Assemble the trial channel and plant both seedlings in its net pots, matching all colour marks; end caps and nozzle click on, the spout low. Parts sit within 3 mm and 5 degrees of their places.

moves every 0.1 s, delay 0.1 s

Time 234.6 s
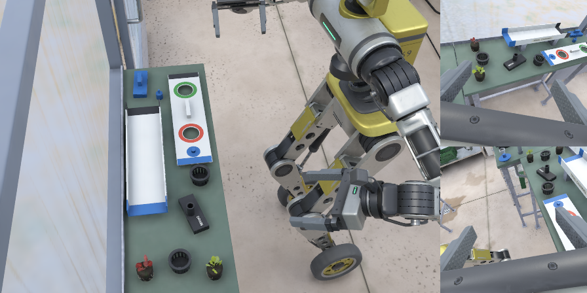C551 R514716521508548413400506494110e518749609 L540714392417545532537503593110e630738405

hold
R500497500 L500497500
R500491500e500491500 L500491500e500491500
R500483500e501483500 L500483500e500482500
R500477500e499477500 L500476500e500477499
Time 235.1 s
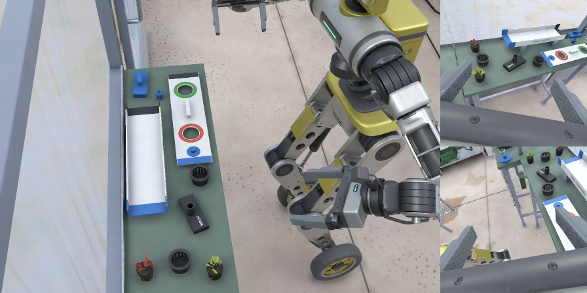C551 R514712521508548413400506494110e517747608 L540711392417545532537503593110e630736404

R500475500e496476499 L500475500e499477498
R500477500e498478499 L500478500e499479499
R500480500e501480500 L500480500e500481501
R500481500e502481501 L500481500e501481501
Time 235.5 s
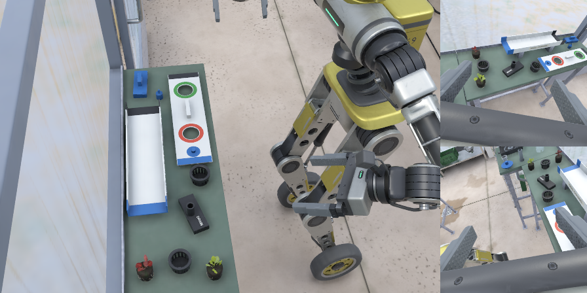C551 R514702521508548413400506494110e516737608 L540701392417545532537503593110e630726404

R500485500e504484501 L500485500e502483502
R500493500e504491501 L500493500e501490502
hold
hold
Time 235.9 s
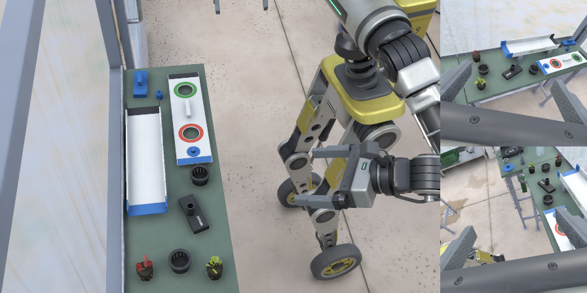C551 R514697521508548413400506494110e518730609 L540696392417545532538503593110e630719405

hold
hold
hold
B503500493
B510500479
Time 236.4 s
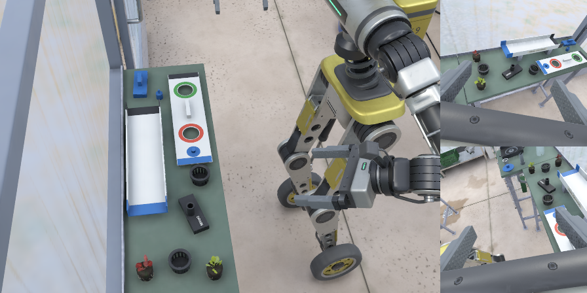C551 R514697521508548413400506494110e518730609 L540696392417545532538503593110e630719405

L498500500 B518499462
B524499448
R499500501 L498500501 B528499439
L499500501 B530498435
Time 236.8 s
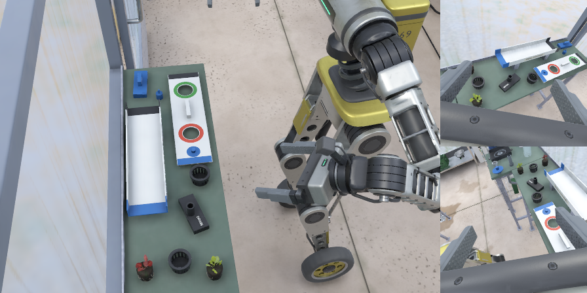C551 R507697528498548412400505505110e520730615 L519696397421545541547503588110e610719400

B529498437
B525499444
B520499456
L502499499 B513499470
